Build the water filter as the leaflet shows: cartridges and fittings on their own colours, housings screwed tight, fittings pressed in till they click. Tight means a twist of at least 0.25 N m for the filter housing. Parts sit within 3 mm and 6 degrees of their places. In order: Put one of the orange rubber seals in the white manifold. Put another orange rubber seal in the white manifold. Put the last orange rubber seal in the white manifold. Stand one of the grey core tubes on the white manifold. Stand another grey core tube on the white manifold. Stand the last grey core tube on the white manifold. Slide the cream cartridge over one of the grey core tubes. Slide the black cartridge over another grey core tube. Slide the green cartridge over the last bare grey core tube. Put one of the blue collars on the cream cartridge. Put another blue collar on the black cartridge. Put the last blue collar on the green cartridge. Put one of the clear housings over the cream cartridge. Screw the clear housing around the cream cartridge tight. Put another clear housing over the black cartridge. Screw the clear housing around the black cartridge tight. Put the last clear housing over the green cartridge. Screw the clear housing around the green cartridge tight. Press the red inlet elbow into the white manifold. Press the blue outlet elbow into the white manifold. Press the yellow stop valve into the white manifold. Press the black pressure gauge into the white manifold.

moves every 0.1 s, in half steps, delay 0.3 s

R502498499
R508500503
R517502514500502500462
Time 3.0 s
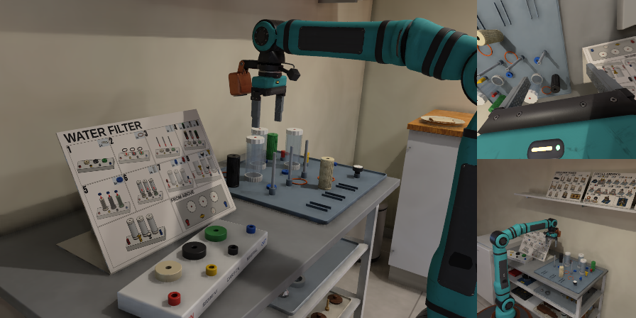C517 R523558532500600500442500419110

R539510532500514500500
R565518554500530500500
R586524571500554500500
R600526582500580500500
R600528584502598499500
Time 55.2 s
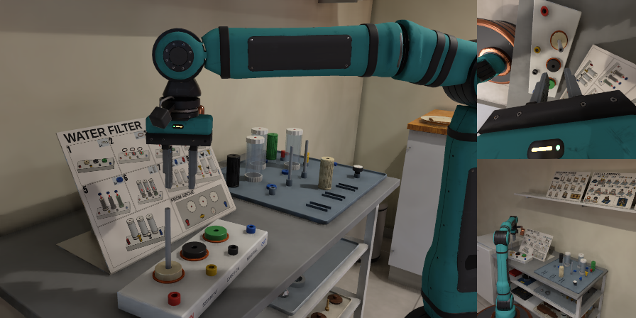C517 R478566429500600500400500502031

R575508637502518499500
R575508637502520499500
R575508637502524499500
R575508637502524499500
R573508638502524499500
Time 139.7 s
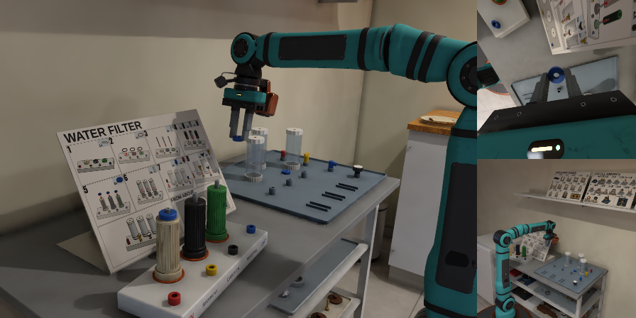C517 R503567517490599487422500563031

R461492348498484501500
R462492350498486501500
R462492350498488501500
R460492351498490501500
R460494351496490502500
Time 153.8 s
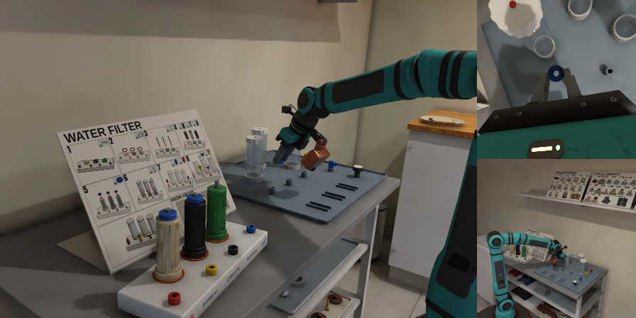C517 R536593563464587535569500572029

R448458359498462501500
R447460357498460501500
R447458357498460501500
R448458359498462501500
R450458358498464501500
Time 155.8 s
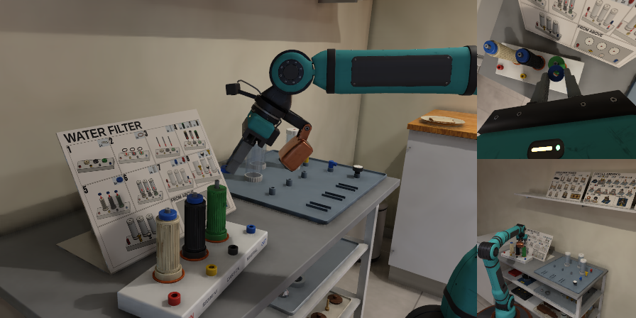C517 R498567456450587501501500600029

hold
hold
R503498501
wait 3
R493502499
R484508499
R473514499
R469518499
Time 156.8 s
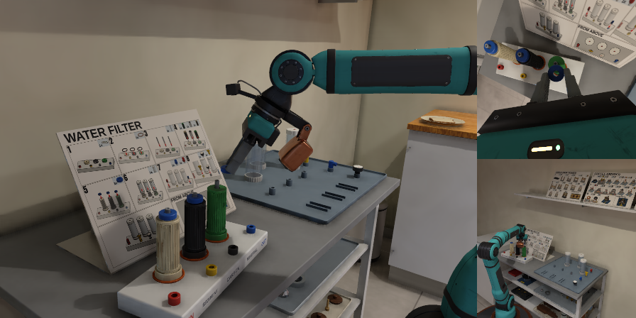C517 R498567456450587501501500600029

R478518499
R490518498
R502518499
R504520498
R502522499
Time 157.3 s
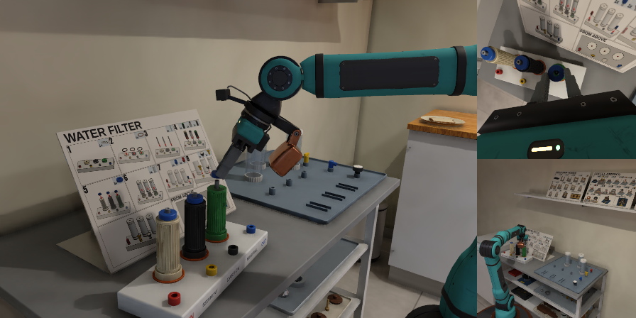C517 R493571456450587501501500600029

R502520499
hold
hold
R502498499
hold
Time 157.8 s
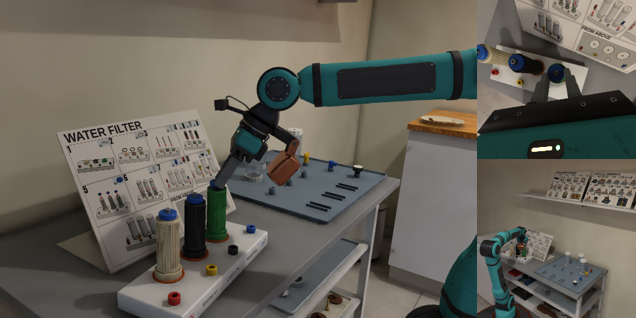C517 R492576456450587501501500600029

hold
R502494499
R502488499
R502476499
R502466499
R502462499
R504468498
R508478498500500504500
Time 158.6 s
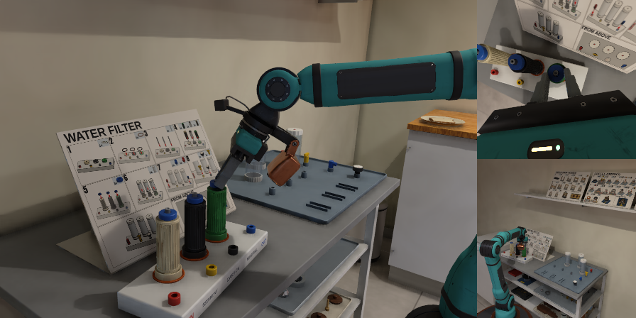C517 R493575456450587501501500600029

R515490500500500509500
R524494500500500515500
R529496500500500520500
R528494498500500520500
R524496500500500515500
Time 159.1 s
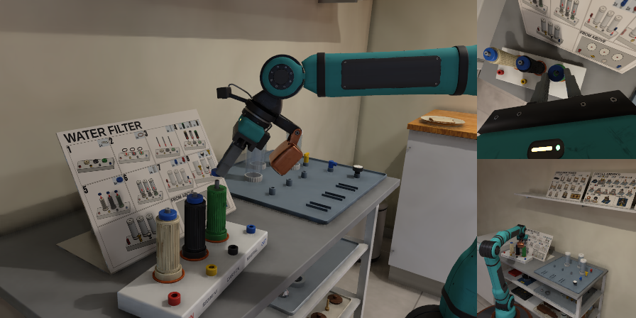C517 R494569456448585500501500600029

R513496500500500509500
R506498499500500504500
hold
hold
hold
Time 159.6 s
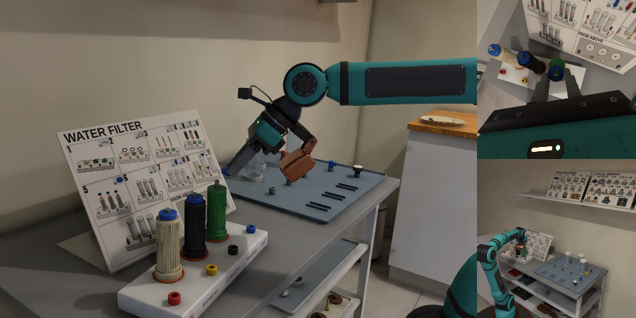C517 R499568456438578500501500600029

R504494498500500485500
R504490498500500471500
R502490499501500473500
R500496500500500485500
hold
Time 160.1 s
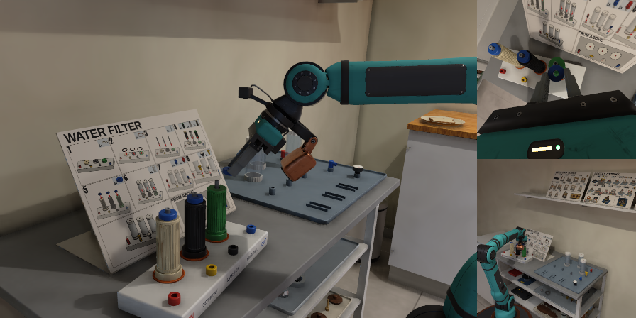C517 R499568456439579500501500600029

hold
hold
R493502499
R482506499
R469512499
R464516499
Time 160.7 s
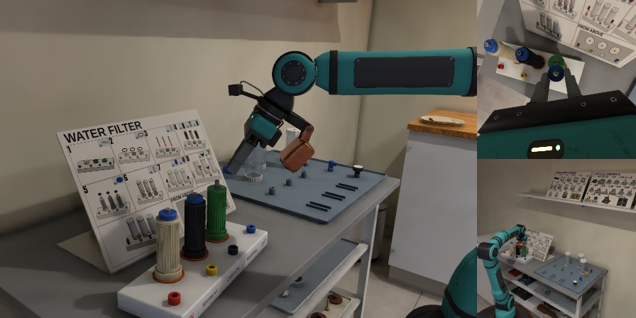C517 R499567456449586500501500600029

R473518499
R488518499
R499520498
R504520498
R502522499
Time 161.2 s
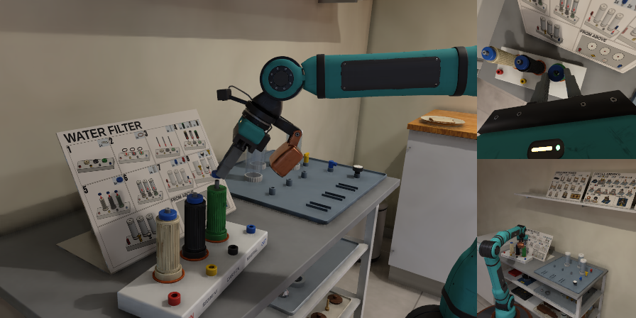C517 R493571456449586500501500600029

R502520499
R502512499
hold
hold
R502498499500500500516
